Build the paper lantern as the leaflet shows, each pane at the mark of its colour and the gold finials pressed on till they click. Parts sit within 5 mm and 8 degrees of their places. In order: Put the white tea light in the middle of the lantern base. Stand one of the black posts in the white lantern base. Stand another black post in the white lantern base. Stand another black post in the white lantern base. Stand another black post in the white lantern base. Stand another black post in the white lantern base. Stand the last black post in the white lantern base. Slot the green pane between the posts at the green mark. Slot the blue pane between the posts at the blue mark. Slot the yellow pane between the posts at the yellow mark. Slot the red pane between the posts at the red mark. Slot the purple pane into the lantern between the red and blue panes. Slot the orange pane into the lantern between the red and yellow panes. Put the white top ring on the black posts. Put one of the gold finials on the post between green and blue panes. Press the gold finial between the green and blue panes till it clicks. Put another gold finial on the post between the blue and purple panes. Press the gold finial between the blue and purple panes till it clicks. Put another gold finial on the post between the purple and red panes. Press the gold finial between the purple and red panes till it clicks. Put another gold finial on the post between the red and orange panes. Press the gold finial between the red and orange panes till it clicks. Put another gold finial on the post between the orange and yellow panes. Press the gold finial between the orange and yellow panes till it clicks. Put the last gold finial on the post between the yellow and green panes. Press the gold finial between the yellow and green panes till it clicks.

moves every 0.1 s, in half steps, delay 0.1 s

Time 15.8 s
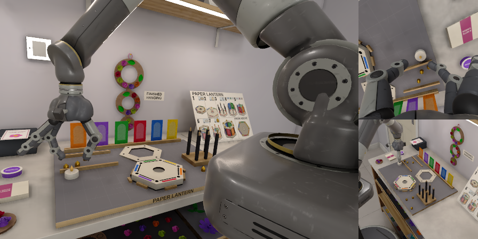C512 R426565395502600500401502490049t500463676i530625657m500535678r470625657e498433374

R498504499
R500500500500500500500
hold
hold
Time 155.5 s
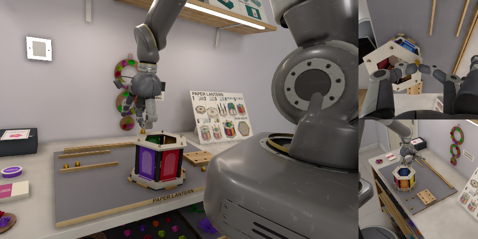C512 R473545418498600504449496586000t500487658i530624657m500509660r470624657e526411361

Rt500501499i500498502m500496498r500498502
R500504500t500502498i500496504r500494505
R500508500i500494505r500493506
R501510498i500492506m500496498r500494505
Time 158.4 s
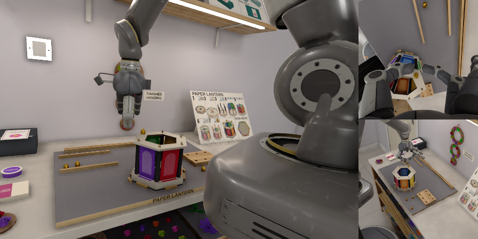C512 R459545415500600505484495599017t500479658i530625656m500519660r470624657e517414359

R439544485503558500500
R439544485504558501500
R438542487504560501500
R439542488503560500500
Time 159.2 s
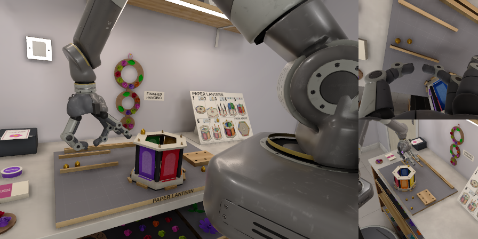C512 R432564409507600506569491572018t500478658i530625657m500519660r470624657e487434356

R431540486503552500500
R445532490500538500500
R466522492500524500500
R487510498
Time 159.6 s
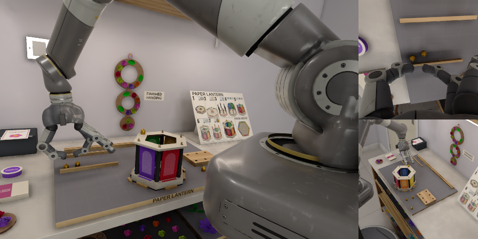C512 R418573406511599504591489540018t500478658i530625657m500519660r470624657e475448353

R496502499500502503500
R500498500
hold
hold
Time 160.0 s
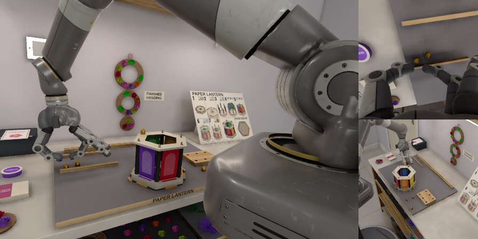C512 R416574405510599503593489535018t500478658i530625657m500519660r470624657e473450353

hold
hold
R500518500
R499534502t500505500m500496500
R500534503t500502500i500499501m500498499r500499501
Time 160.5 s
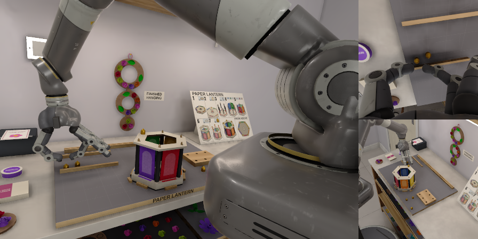C512 R416576405510599503593490535018t500478658i530625657m500519660r470624657e473451353

R500522500t500503499i500496503m500495498r500496504
R501510498t500499500i500500499m500499500r500501500
R500504500t500501499i500499500m500497499r500499501
Rt500502500i500503498m500499501r500502498
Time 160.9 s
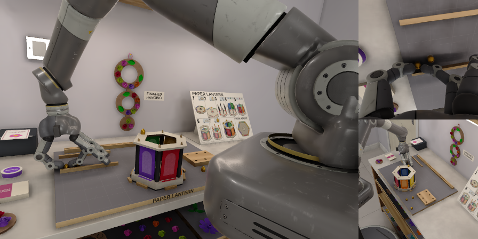C512 R416581405510599503593489535011t500481657i530622659m500515659r470623659e472454354

Rt500501500i500501500m500499500r500500499
Rt500502499i500496504m500497499r500496504
Ri500493506m500496498r500492506
Rt500502499i500492506
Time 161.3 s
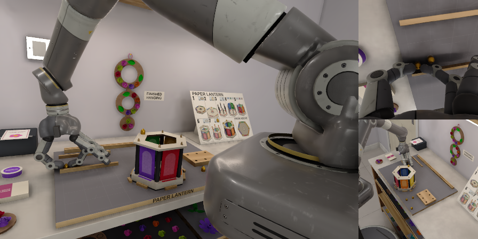C512 R416581406510599503593489535010t500482657i530624658m500515659r470623658e472454354

Ri500492506r500493506
Rt500503499i500492506m500496499r500498501
Ri500492505
R500498500i500493504
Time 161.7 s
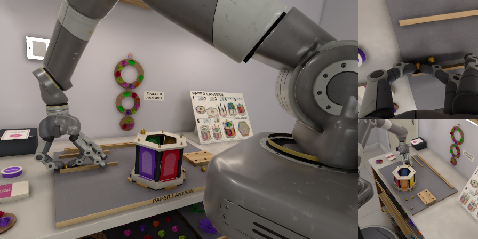C512 R416581406510599503593489535009t500482657i530614666m500514659r470611668e472454354

R503492500i500495503
R506484499i500496503
R517466497
R531448495
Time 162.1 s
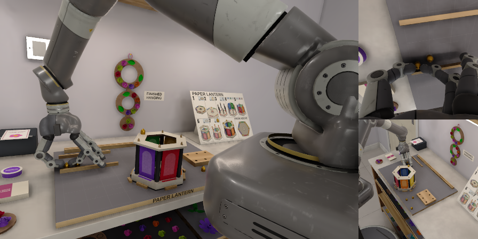C512 R416579406510599503593490535009t500482658i530606671m500514660r470607671e472453353

R545432493
R553422489i500500499m500495498
R557420487
R559422486500500497500
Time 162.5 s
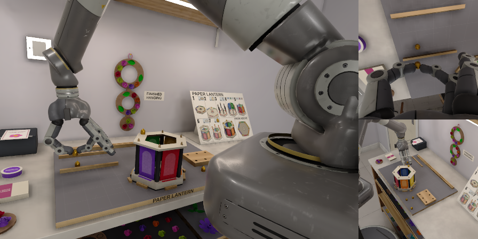C512 R425565404509600504593490535009t500482658i530604672m500514659r470607671e481439350

R562424483i500499500m500496498
R567430482
R575442483e569442484
R582456483e569448486
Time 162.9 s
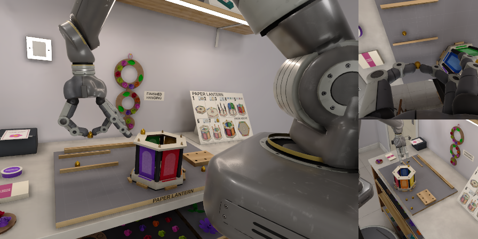C512 R439549400509599504593490535009t500482658i530603672m500514659r470607671e494424344

R589478486500500497500e564456487
R594498490e556466491
R593508498e548474498
R587512506
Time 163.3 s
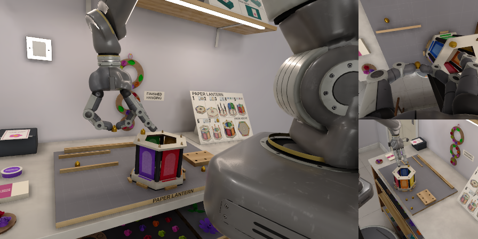C512 R459543397510599504593490535009t500482658i530603672m500514659r470607671e509414342

R566512508501498498500
R541508508
R518502506
R503500502500502497500
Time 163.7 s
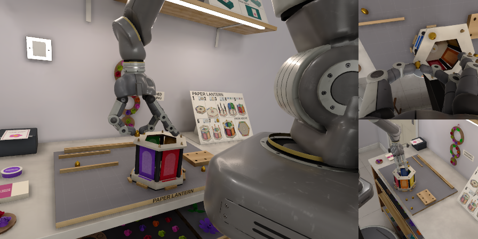C512 R474545398510599504593489536009t500482658i530603672m500514659r470607671e517410342

hold
hold
R500500500
hold
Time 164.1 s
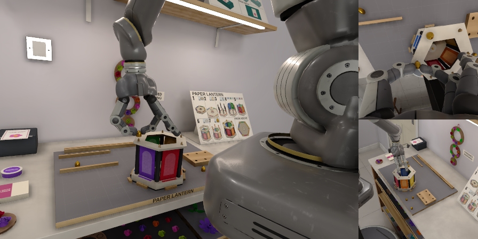C512 R474545399511599504593488535009t500482658i530603672m500514659r470607671e516410342

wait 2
R503502500
R503504500
R500508500
R500510500
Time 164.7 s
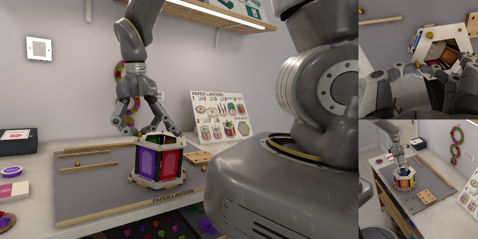C512 R474546399511599504593488535009t500482658i530603672m500514659r470607671e516410342

R500510500
R500508500i500501500m500497499r500505497
R500506500t500501500i500501500m500499500r500502499
Rt500499500i500499500m500501500r500501500
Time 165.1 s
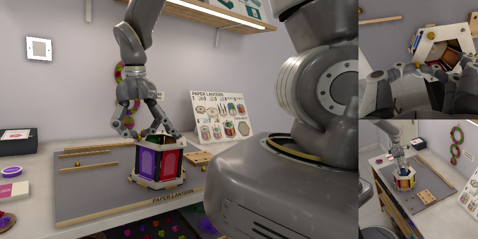C512 R474548399511599504593488535009t500482658i530603672m500514659r470607671e515411343

R503500500t500497500i500499500m500502500r500499501
R503496500
R500492500t500499500i500506497m500502500r500503498
R500490500t500501500i500522485m500500501r500518486
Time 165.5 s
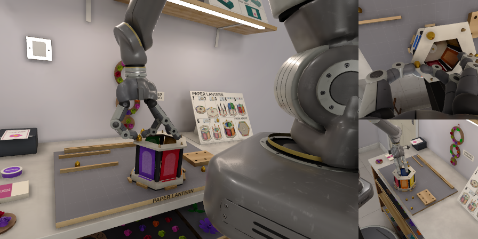C512 R475548399511599504593488535011t500480658i530602672m500515660r470607671e515411343

R499490502t500503499i500519487m500497499r500516487
R499492502t500504500i500515489m500497500r500512490
R500492500t500505500m500495500
R500494500t500504501m500496501
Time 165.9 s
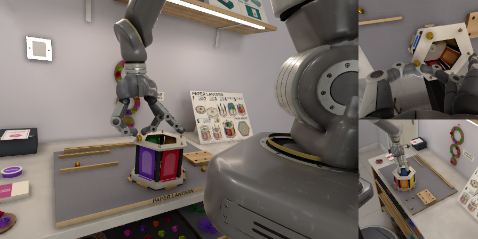C512 R474546399511599504593488535008t500482657i530622659m500514659r470620661e516410342

R500496500t500504500m500495500r500503497
Rt500504500m500495500
Rt500504500
Rt500504500
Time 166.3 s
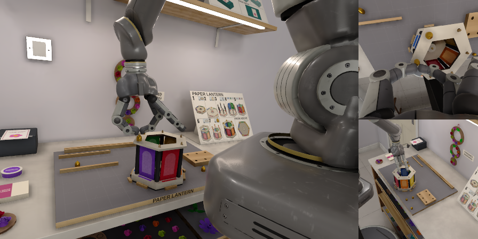C512 R474545399511599504593488535000t500487658i530625657m500509660r470622659e517410342

R500502500t500500499i500499501m500498499
R500506500t500501499i500496503m500495498r500500499
R500508500i500495505r500498501
R501510498t500502499i500494505m500496498r500498502
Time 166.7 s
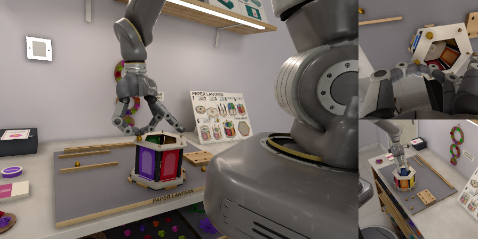C512 R474546399511599504593488535000t500488658i530622659m500508661r470619662e516410342

R502514497t500503499i500494505m500494497r500501499
R504518498t500503499i500496503
R504520498r500503497
R504524498i500499501
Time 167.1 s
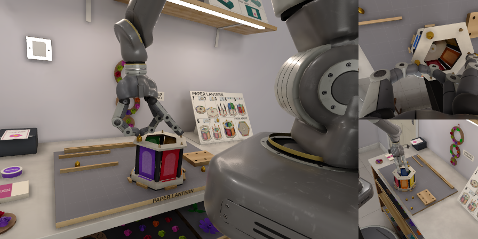C512 R474546399511599504593489535000t500488656i530616664m500509659r470615665e516410342

R504528498
R504530498
R499500502500500500500i500501499
R500500500498500499500
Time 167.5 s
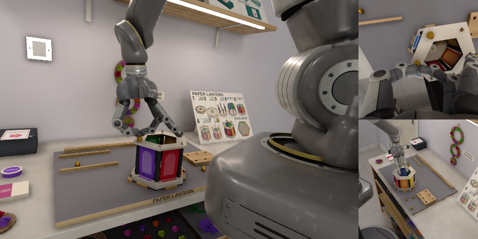C512 R475547398510599505593489535000t500488656i530616664m500509658r470613666e515411342

Rr500506495
Ri500499500
Ri500498501
hold
R503504500t500502500m500496499r500504497
R502494501t500501500i500501500m500499500r500501499
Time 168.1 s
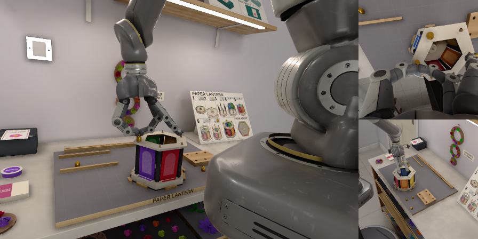C512 R474546399510599504593489535000t500488657i530615664m500508660r470615666e516410342

R496482502t500494500i500504497m500507500r500503497
R479464505t500490501i500506495m500512500r500505496
R458456507t500491501i500506495r500507494
R430472511i500505495r500506495
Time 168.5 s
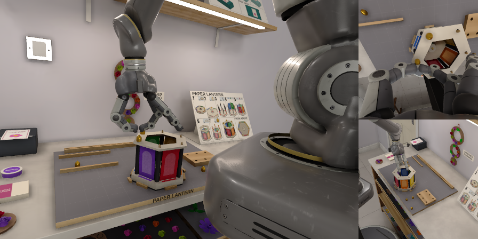C512 R472542399510599504593489535006t500484657i530618662m500513660r470618663e518410342

R409492513i500504497r500503497
R402504512t500499500r500505496
R405512512500498500500
R410526511500492503500
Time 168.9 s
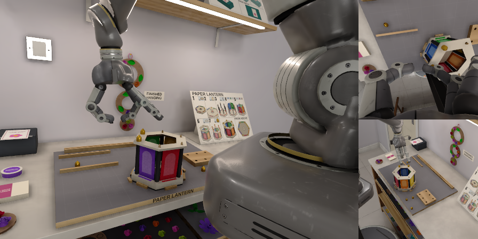C512 R454538402511599504593488535017t500478658i530625657m500519660r470621660e507415343

R418542514499488504500r500501499
R433558518499482504500
R447570521498476506500
R453580520497474508500
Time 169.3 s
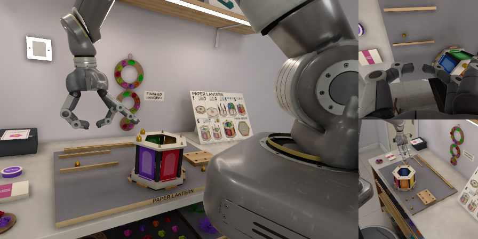C512 R436547405510599504589489544018t500478658i530625657m500519660r470625657e492426347

R458584524498474506500
R461582526498476506500
R465576524498480506500
R476556520499488504500
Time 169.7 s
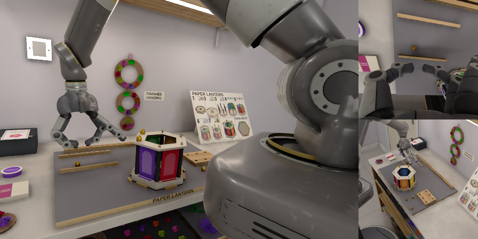C512 R426565409506600503579493561018t500478658i530625657m500519660r470625657e483439356

R485534514502494504500
R495514506502496504500
R500504503
hold
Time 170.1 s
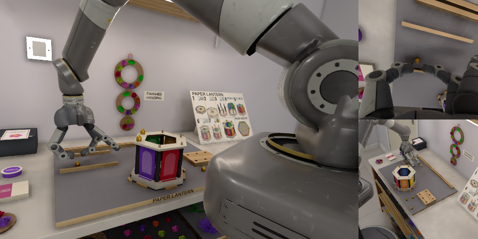C512 R421574412504600503575495566018t500478658i530625657m500519660r470625657e479445360

hold
hold
hold
hold
R500518500
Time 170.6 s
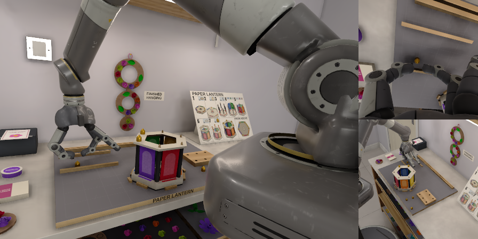C512 R422574412504600504575495566018t500478658i530625657m500519660r470625657e479445360

R500534500t500504500m500496500
R502534501t500502499m500497499r500499501
R500522500t500503498i500496503m500495497r500495504
R500510500t500499500i500500499m500499500r500500499
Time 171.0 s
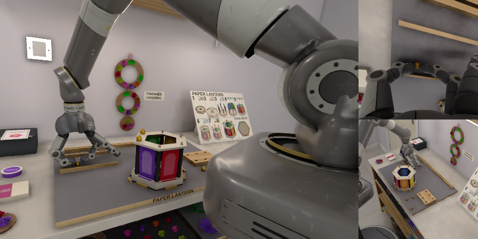C512 R422580413504600504575495566013t500480658i530624657m500517660r470624657e478448361

R500504500t500501500i500499500m500498500r500499501
Rt500502501i500503498m500499502r500503497
Rt500501500i500501500m500499500r500501500
Rt500502499i500496504m500496498r500495504
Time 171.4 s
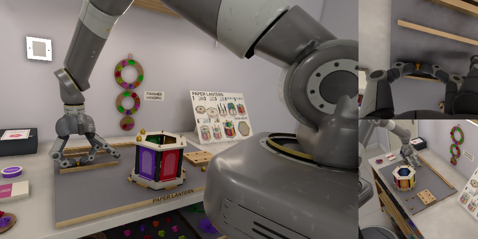C512 R422581413504600504575495566010t500481658i530624657m500515660r470623658e477449361

Ri500493506r500492506
Rt500503499i500492506m500496498r500492506
Ri500492506r500492506
Ri500492506r500492505
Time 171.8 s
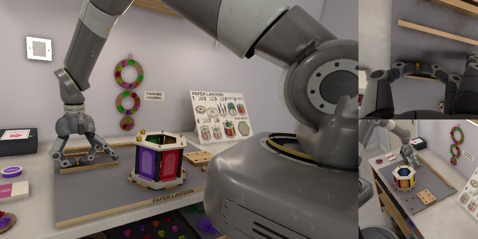C512 R422581413503600504575495566008t500482657i530617664m500514659r470616664e477449361

Ri500492505m500497499r500492505
R500500500i500493504r500493505
R500490500i500495503
R504476498i500496503m500496499r500496503
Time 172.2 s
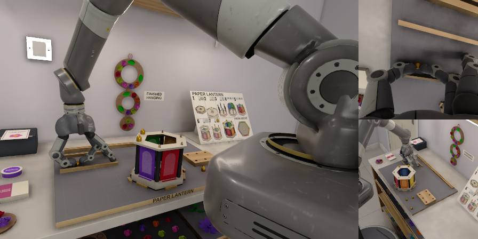C512 R422581413504600504575495566008t500482657i530607670m500514659r470607670e477449361

R511454491t500503499i500496502r500497502
R525434483i500495503m500495498r500496502
R538420476i500495502r500496502
R548412471t500504498i500494503r500495502
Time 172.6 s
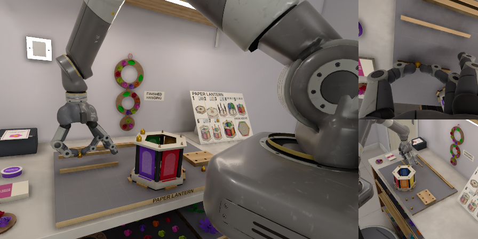C512 R426569410503600504575495566008t500483658i530602673m500513660r470603673e482441358

R552412469i500494503r500495503
R557412472500502497500r500494503
R563418474500508497500
R572426473498516499500
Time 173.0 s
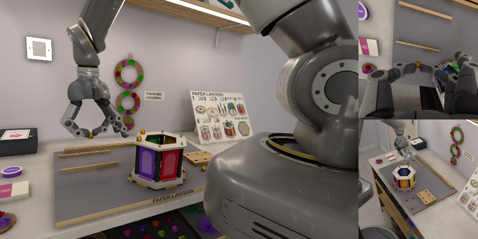C512 R438550403503600504576495565008t500483658i530596676m500514660r470597676e495425350

R583444474497532498500
R592464476497550498500
R594484477498560499500
R593498478500562497500
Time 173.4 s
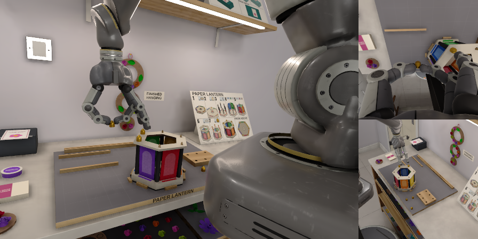C512 R457539398503600502592496540007t500483658i530596676m500514660r470595676e511413343

R591506480500562497500i500499500r500499500
R590512482498562499500
R594520480498560499500
R590524479500554497500
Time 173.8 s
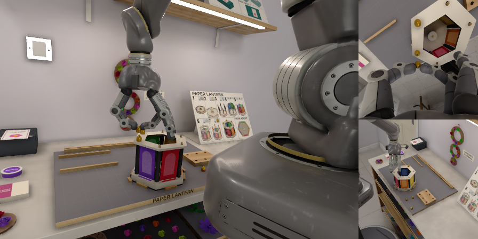C512 R477541393504600499600496493007t500483658i530595676m500514660r470594676e524407339

R569520481500538497500
R544514487501522498500
R521508495501510498500
hold
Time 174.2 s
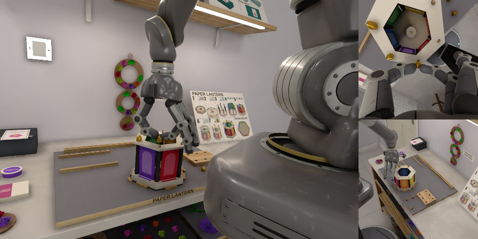C512 R491545389504600499594496467007t500483658i530595676m500514660r470594676e532405338

R500500500498500499500
hold
R500500500
hold
hold
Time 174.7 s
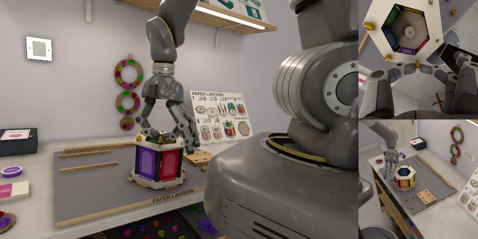C512 R491545389504600498594495467007t500483658i530595676m500514660r470594676e532405339

R498502499
R498504499
R498506499
R498508499
R500510500
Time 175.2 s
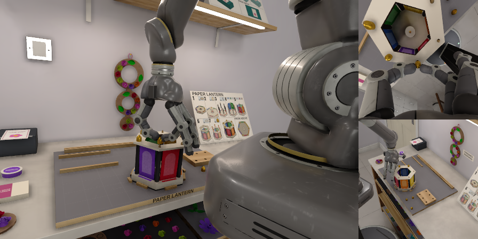C512 R490546389504600498594495467007t500483658i530595676m500514660r470594676e531405339

R500510500
R500508500t500502499m500497499
R500506500t500501500m500499500
R500502500t500498500m500502500
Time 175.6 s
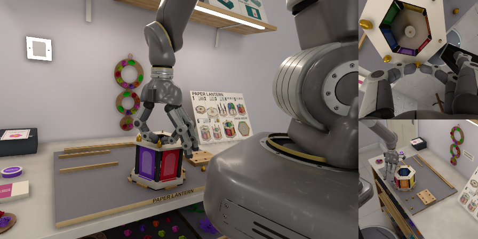C512 R490548389504600498594495467008t500483658i530595676m500514660r470594676e529405339

R500496500t500497500m500503500
R500494500m500502500
R500490500t500499500i500512494m500502500r500513494
R502490501t500502500i500529481m500498500r500530481
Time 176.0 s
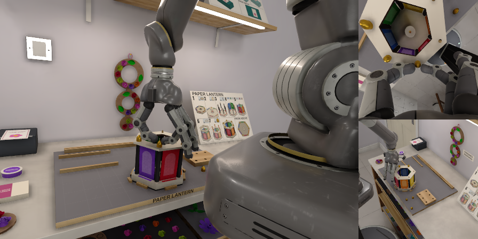C512 R490548389504600498594495467012t500481658i530595676m500516660r470594676e529405339

R502492501t500504499i500523486m500495498r500523486
R502494501t500506500i500518487m500495500r500517487
R502494501m500496500
Rt500504501m500496501
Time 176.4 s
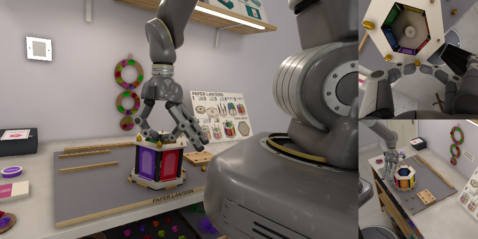C512 R491546389504600498594495467006t500484657i530621660m500512659r470621661e531405339

Rt500504500m500496500
Rt500504500m500496500
Rt500501500m500500501
Rt500501499i500498501m500497499r500498501
R500502500t500501499i500495504m500496498r500494505
R500506500t500503498i500493506m500494497r500494505
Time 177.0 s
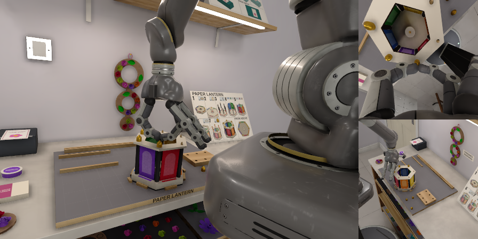C512 R491545389504600498594495467000t500488658i530624658m500509661r470624658e532405339

R501510498t500502499i500493506m500497498r500494505
R503512500i500492506r500493505
R504514498t500502499m500495498r500494505
R502518497t500502500i500497502r500497502
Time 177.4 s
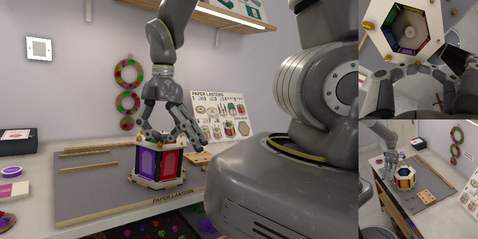C512 R491546390504600498594496467000t500489656i530616664m500508659r470616664e531405339

R502520497i500501500
R502522497i500502499r500501499
R505526496
R505530496i500504497r500502499
